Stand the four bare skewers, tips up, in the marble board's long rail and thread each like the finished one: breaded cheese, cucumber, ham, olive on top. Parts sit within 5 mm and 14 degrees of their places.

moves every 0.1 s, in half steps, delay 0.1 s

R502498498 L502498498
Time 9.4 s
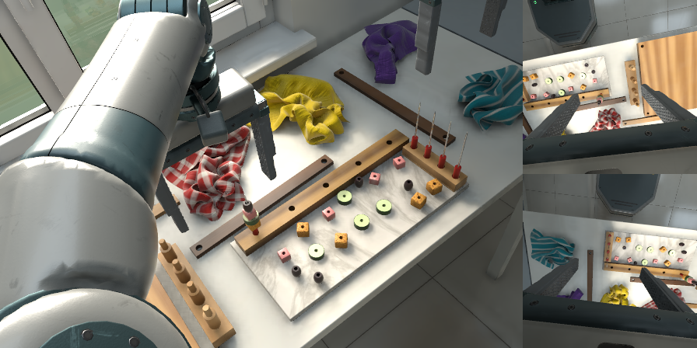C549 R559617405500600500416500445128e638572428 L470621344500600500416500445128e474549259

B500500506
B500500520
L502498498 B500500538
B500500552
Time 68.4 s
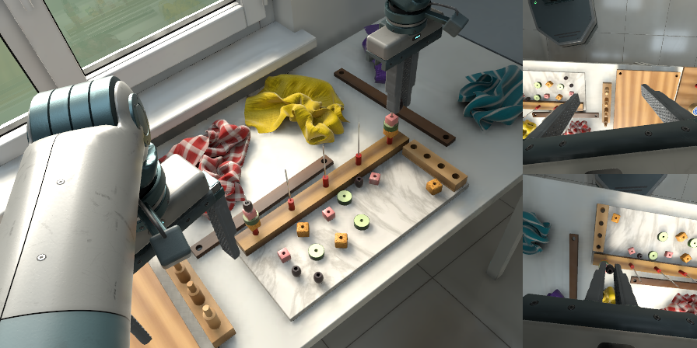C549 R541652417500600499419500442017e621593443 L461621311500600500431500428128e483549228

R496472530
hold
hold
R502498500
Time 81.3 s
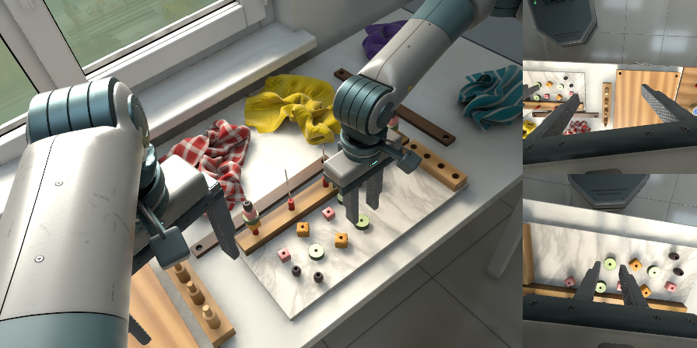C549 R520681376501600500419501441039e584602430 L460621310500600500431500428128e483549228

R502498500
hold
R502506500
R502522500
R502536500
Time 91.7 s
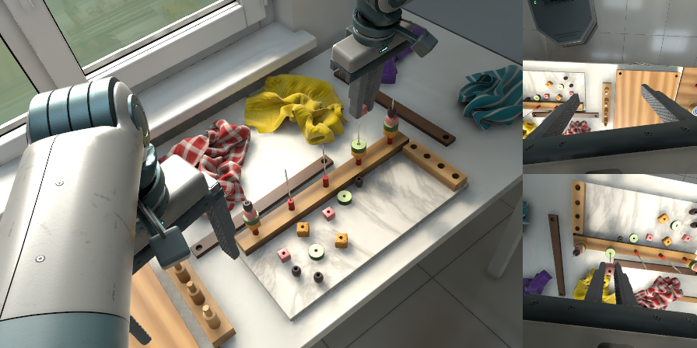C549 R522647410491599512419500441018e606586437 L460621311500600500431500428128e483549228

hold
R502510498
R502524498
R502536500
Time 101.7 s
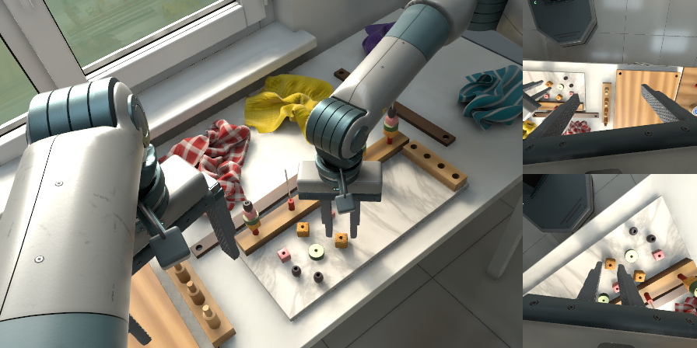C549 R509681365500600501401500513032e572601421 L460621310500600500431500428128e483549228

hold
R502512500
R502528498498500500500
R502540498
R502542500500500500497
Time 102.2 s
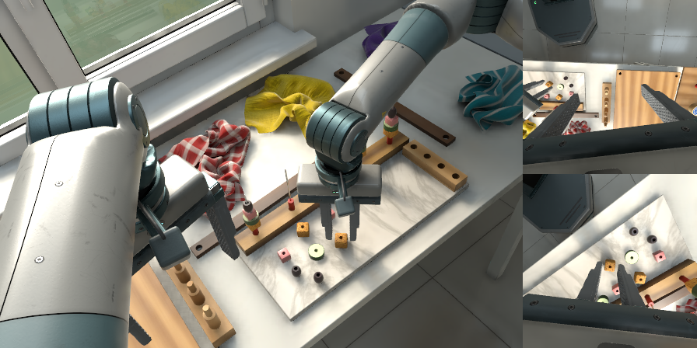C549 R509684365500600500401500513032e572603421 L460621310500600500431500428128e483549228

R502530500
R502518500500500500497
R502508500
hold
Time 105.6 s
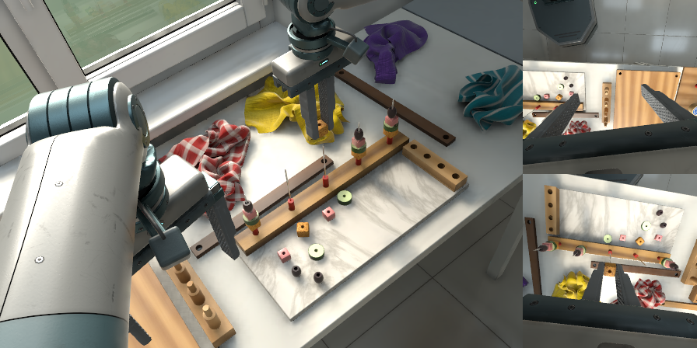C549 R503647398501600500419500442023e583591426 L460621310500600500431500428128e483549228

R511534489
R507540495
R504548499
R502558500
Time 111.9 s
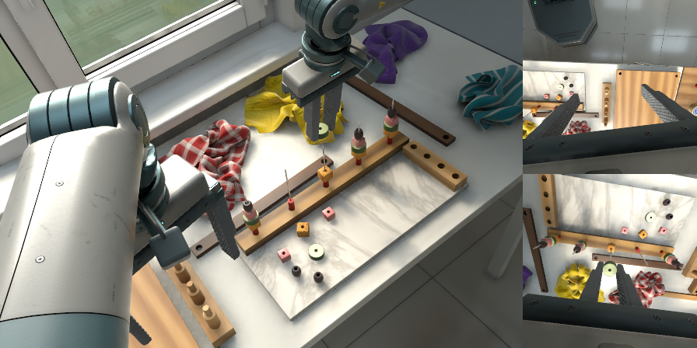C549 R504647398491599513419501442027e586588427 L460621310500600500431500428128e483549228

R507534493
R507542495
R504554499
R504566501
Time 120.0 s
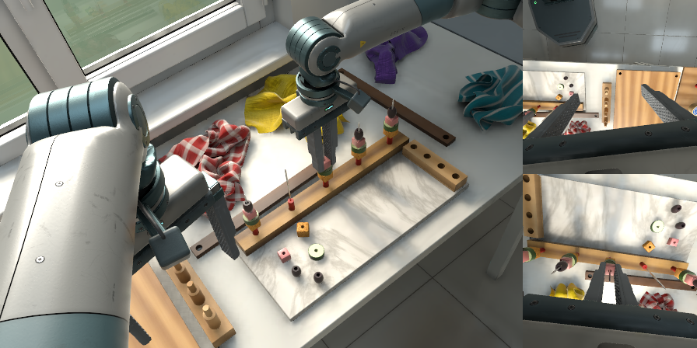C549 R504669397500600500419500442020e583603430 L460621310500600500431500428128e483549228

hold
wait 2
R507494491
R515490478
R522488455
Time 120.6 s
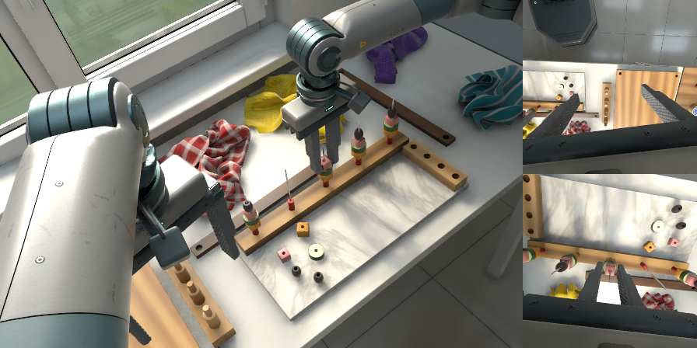C549 R504669397500600500419500442030e583603430 L460621310500600500431500428128e483549228

R525490433
R512502407e471490478
R498514391
R484528381
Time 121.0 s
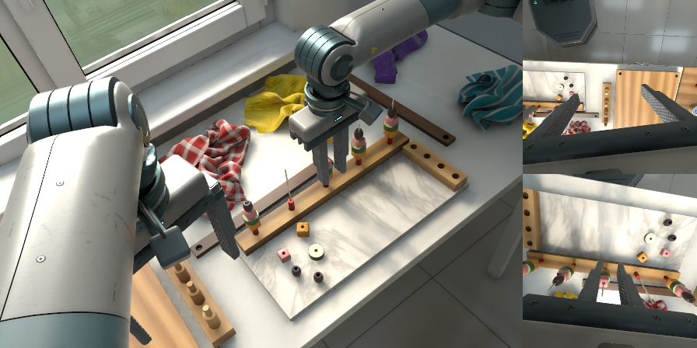C549 R507668387500600500419500442030e582601429 L461621311500600500431500428128e483549228

R476534380
R471538381
R469538383500500502497
R468538391
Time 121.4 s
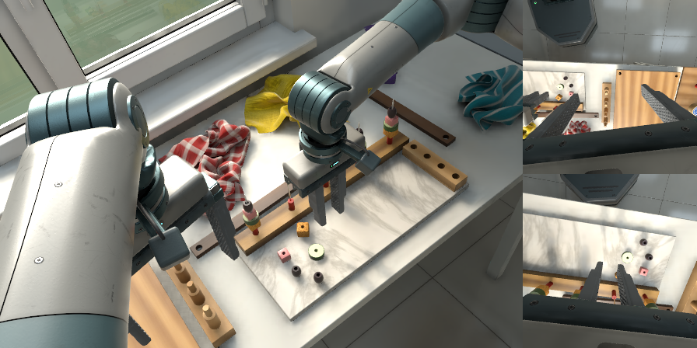C549 R504674367500600500419501442030e570603420 L460621310500600500431500428128e483549228

R471534401
R478528424
R485520448
R494510471
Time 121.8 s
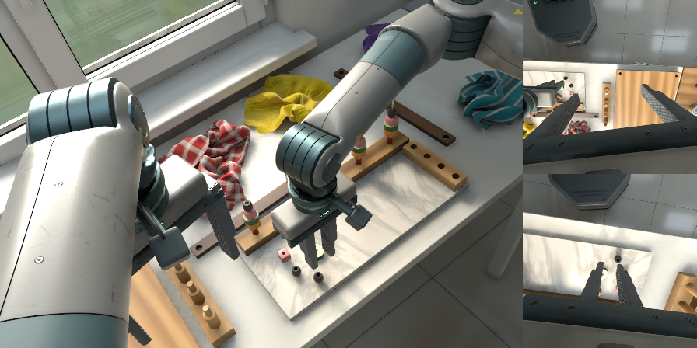C549 R498680351500600500419500442027e559606409 L460621310500600500431500428128e483549228

hold
hold
hold
hold
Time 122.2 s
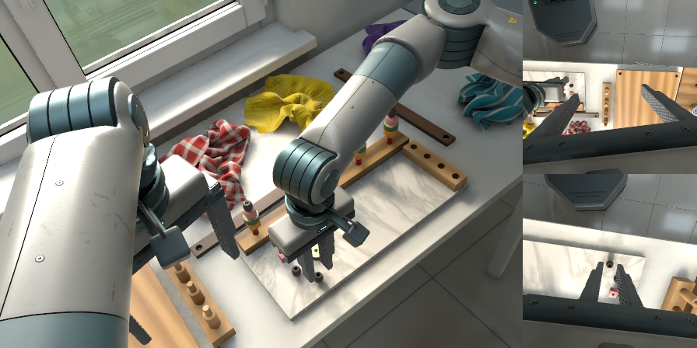C549 R497681347500600500419500442027e557607407 L460621311500600500431500428128e483549228

R502512500
R502526500
R502538500
R502540500500500500497
R502532500
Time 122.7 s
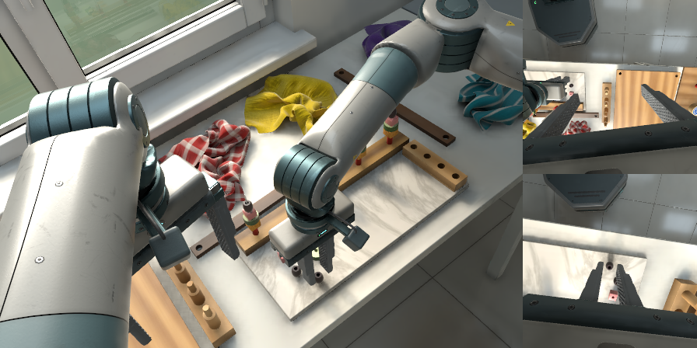C549 R497685347500600500419500442027e557609407 L460621310500600500431500428128e483549228

R504520499500500500497
hold
R504502499500500500497
hold
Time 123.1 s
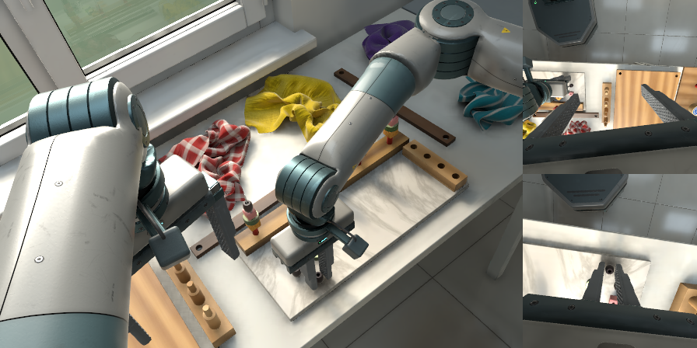C549 R497689347500600500419500442019e557612407 L460621310500600500431500428128e483549228

R502498500500500500497
hold
R502496500
R502486500
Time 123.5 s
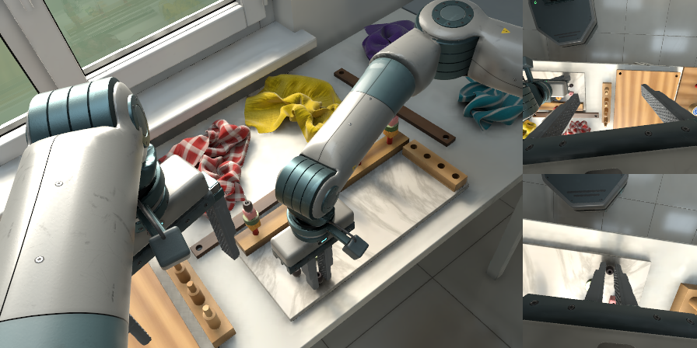C549 R497689347500600500419500442017e556612407 L460621310500600500431500428128e483549228

R502470502500500500497
R504446513
R506426527
R511414554e533448529
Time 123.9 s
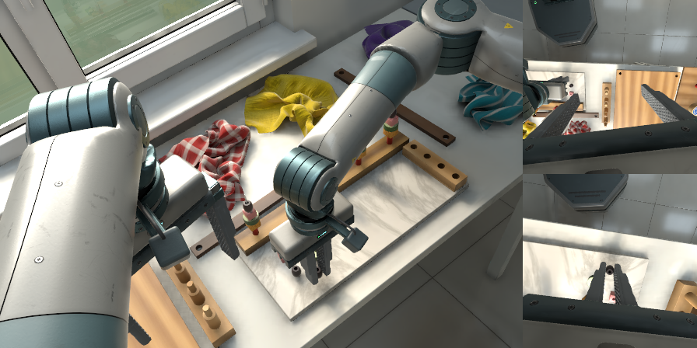C549 R497682349500600500419500442016e558608408 L460621310500600500431500428128e483549228

R514412579
R517416597
R518420605
R518422607
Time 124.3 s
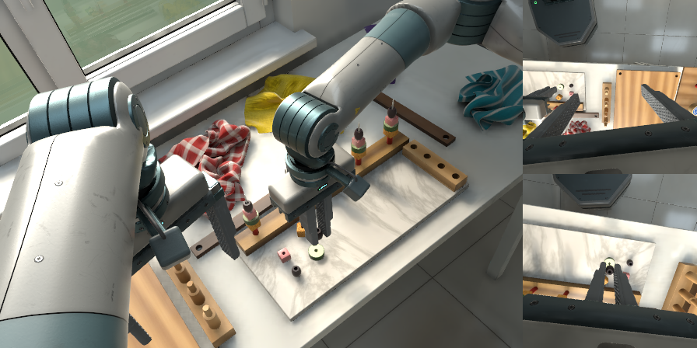C549 R499670361500600500419500442016e564601413 L460621311500600500431500428128e483549228

R518426609
R517426611
R519430612
R520434608500500500500
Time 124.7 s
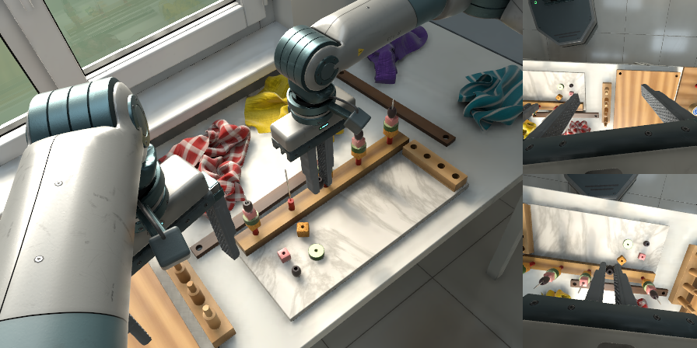C549 R502658379500600500419500442016e574596421 L460621310500600500431500428128e483549228

R517440599
R514454577
R511468554
R508482529
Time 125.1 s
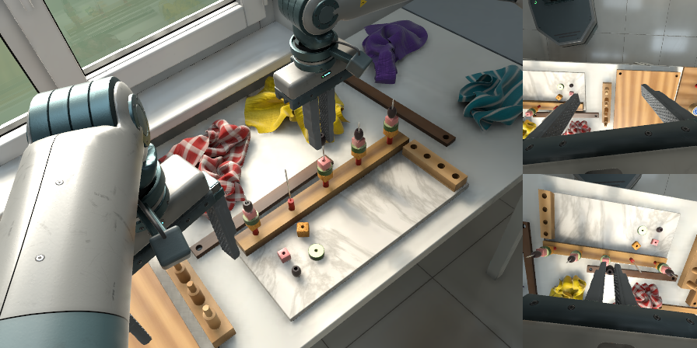C549 R504648395500600499419500442016e583592427 L460621311500600500431500428128e483549228

R504490513
hold
hold
hold
R504510501
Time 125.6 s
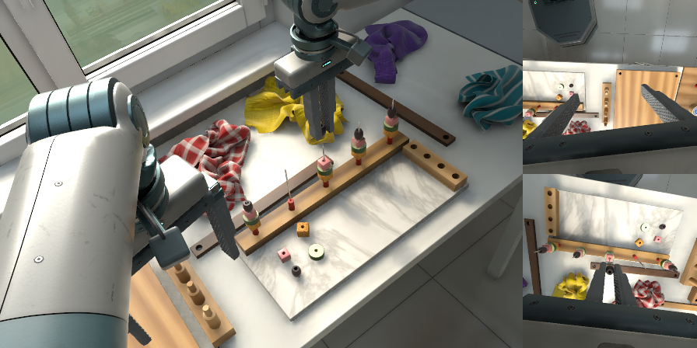C549 R504647397500600500419500442016e583592427 L460621310500600500431500428128e483549228

R504522499
R504534499
R504540501e497518504
R502544500
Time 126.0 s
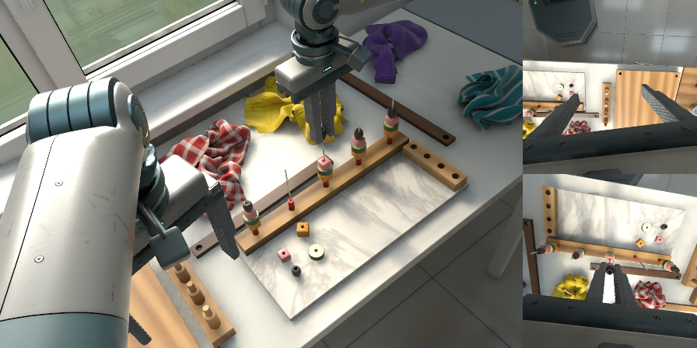C549 R504650397500600500419500442016e583593428 L460621310500600500431500428128e483549228

R502548500
R504552499
R504554501
R504544501
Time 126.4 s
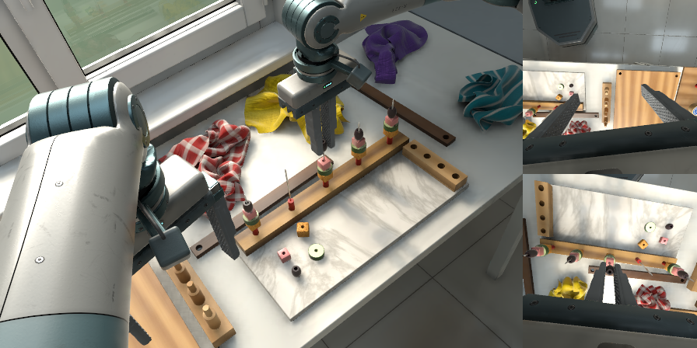C549 R504658397500600500419500442016e583597429 L460621310500600500431500428128e483549228

R502530500
R502514500
R502506500500500500513
hold
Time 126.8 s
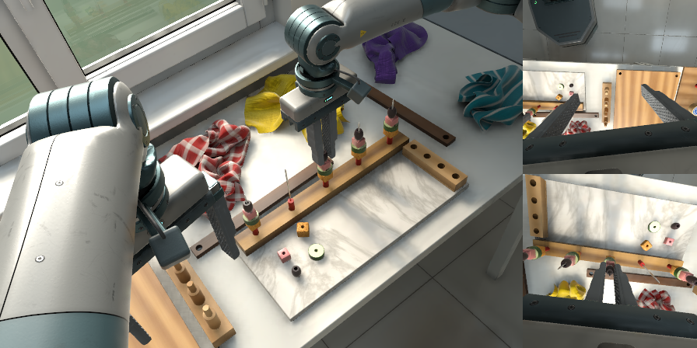C549 R504665397500600500419500442016e583601429 L460621311500600500431500428128e483549228

hold
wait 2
R504498499
hold
hold
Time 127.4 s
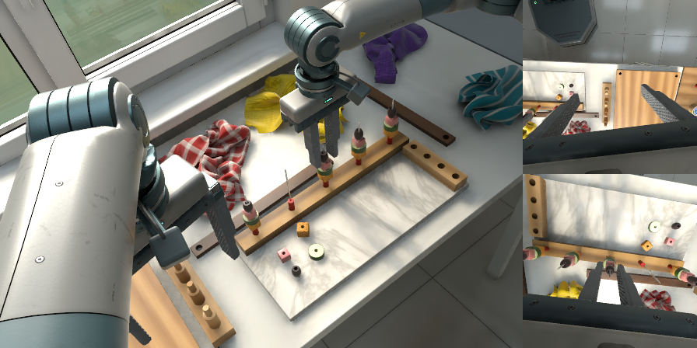C549 R504665397500600500419500442029e583601429 L460621310500600500431500428128e483549228

hold
R510492489
R519488476500502502500
R526484457502510502500
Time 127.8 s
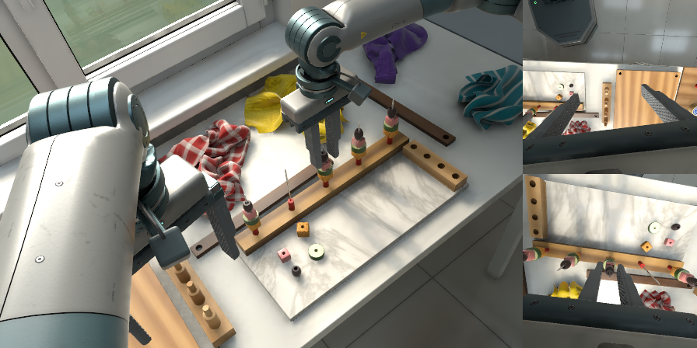C549 R505665396500600500419500442029e583601429 L460621311500600500431500428128e483549228

R528486443506522503500
R513502433508534501500
R493520432510542501500
R472538440510546503500
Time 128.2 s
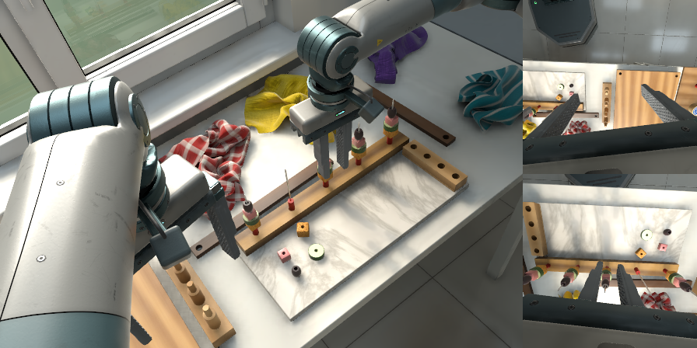C549 R508664387499600503412501453029e583598429 L461621310500600500431500428128e483549228

R458546448510548503500
R451552455510548503500
R449554461512548504500
R448552467511546506500
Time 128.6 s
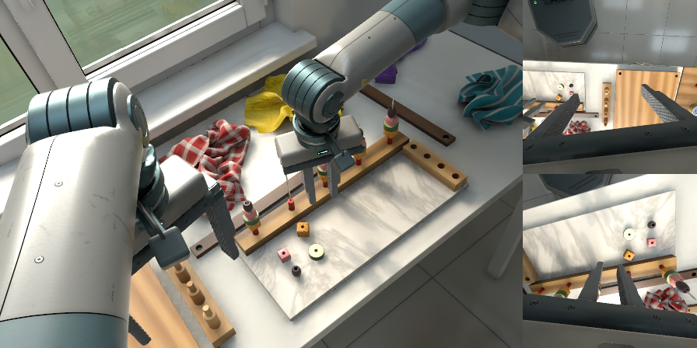C549 R501672378500600509402502479029e573599421 L460621310500600500431500428128e483549228

R451548471509542505500e441516446
R462538481507532505500
R474526486506522503500
R487514494504512503500
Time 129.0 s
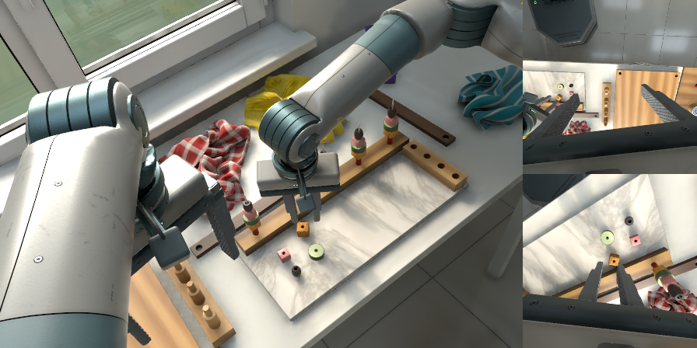C549 R493679374501599515400500502029e563602412 L460621310500600500431500428128e483549228

hold
hold
hold
hold
R502512498
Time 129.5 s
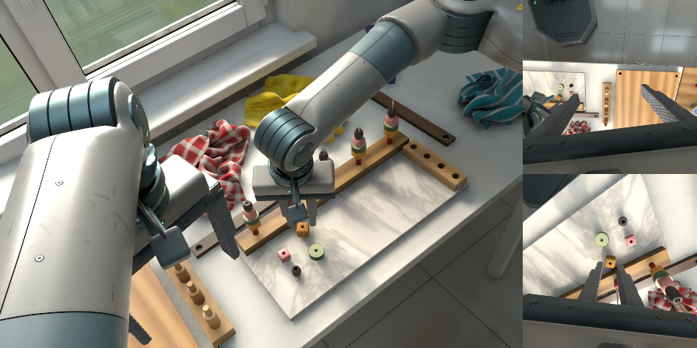C549 R491681373501599516400500506029e561602410 L460621310500600500431500428128e483549228

R502526498
R502538498
R502540498500500500497
R502530498
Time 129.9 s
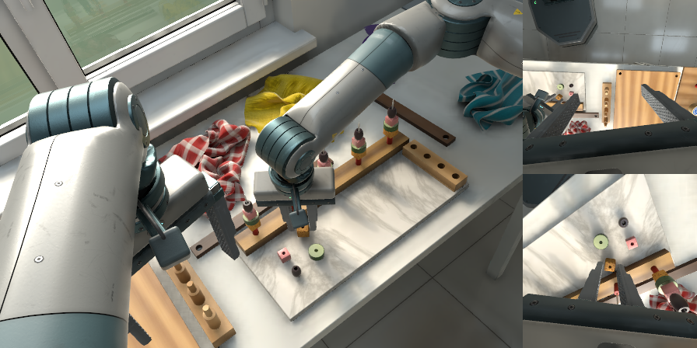C549 R491685373501599516400500505029e560605410 L460621310500600500431500428128e483549228

R502520500
hold
hold
hold
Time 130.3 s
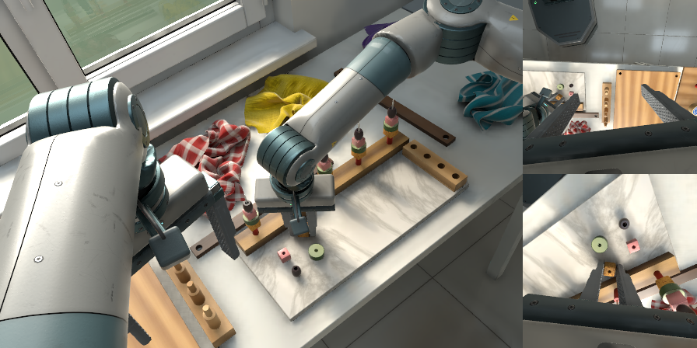C549 R491689373501599516400500505026e560607410 L460621310500600500431500428128e483549228

R504498501500500500497
hold
R504498501500500500497
hold
hold
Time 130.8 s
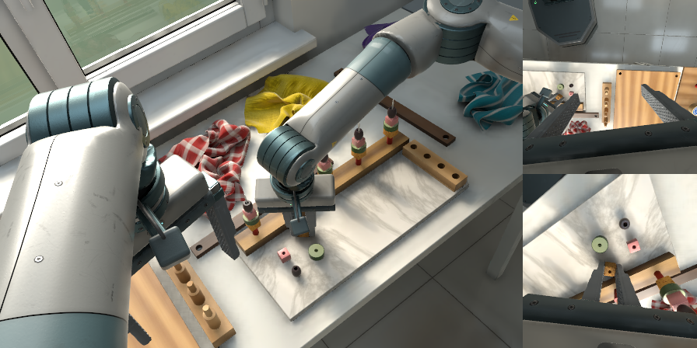C549 R491689373501599516400500505023e560607410 L460621310500600500431500428128e483549228

hold
R502490500
R502478500
R502456500500496500500
R502432500500486500500
R500414500500474500500
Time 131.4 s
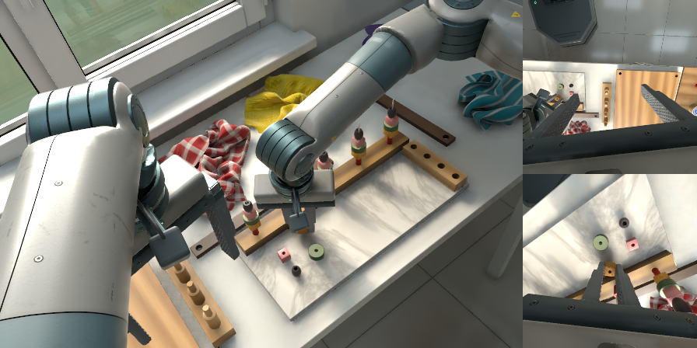C549 R491683373501599516400500503023e560604410 L460621310500600500431500428128e483549228

R500402502498464500500
R497400508500456500500
R496400512500452500500
R494402517500452500500
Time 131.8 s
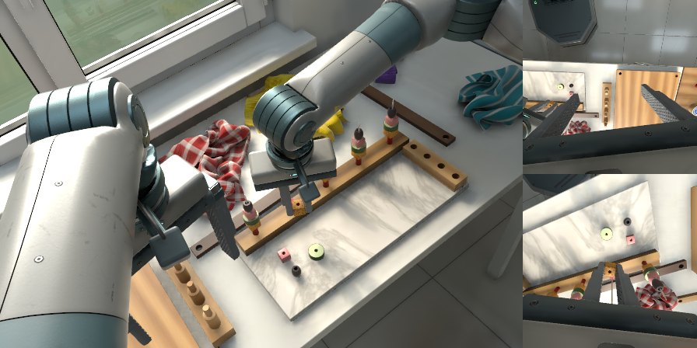C549 R491669374497599516401500483023e563598411 L460621310500600500431500428128e483549228

R493402525500452500500
R490410533500452500500
R486420543500454500500
R486438545500462500500
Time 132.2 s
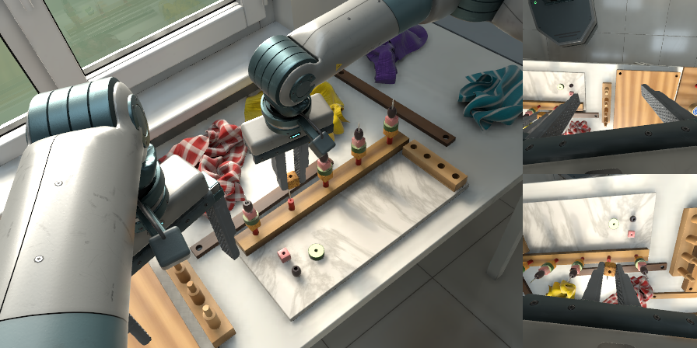C549 R488652379493599514411500454023e567589412 L460621310500600500431500428128e483549228

R487458539500472500500
R492476527500482500500
hold
hold
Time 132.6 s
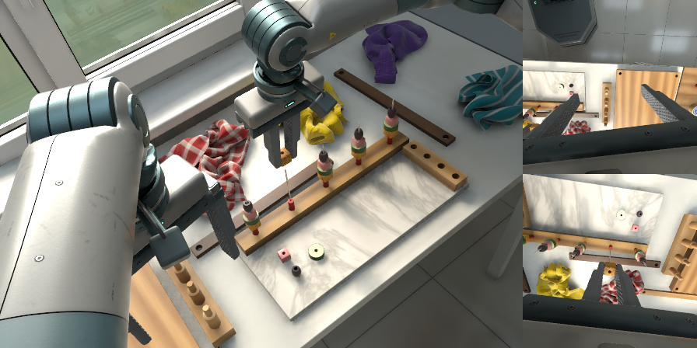C549 R486647384491599512418500443023e568588413 L460621311500600500431500428128e483549228

hold
hold
R504508499
R504520499
R504534499
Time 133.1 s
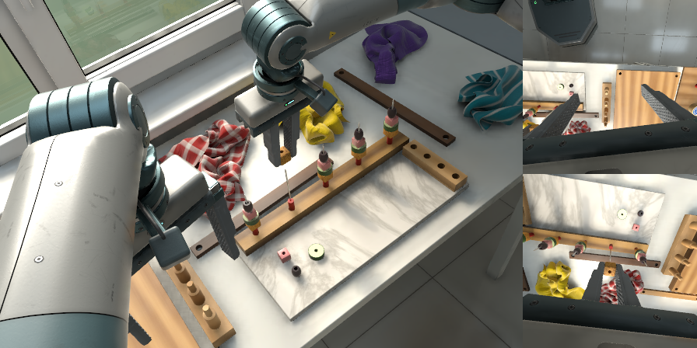C549 R486648384491599513418500442023e568588414 L460621310500600500431500428128e483549228

R504540501
R502548500
R502558500
R502574500
